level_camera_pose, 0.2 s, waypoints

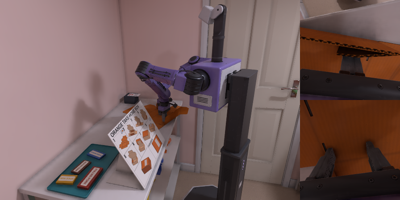R 80 656 1494, 0 100 0, -61 0 -80, 68. L 82 650 1331, -1 100 0, -61 0 -80, 0. Base. Camera 671, -1 34 94, 100 4 0
R520664623500600500439500420068 L520662583499600500439500420000 B500500500

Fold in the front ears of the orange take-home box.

R520667623500600500440500420068 L520663583500600500439500421000
